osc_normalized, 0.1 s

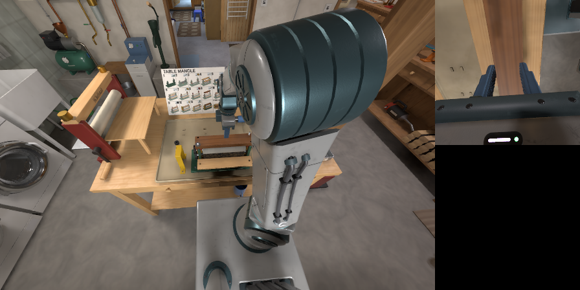R 421 77 252, 0 1 -100, -100 0 0, 38. Base. Camera -4 144 741, 59 -4 -81, -7 -100 0

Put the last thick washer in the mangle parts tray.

[-0.022, 0.146, -0.003, 0.000, 0.000, 0.000, 0.32, 0.000, 0.000, 0.000]
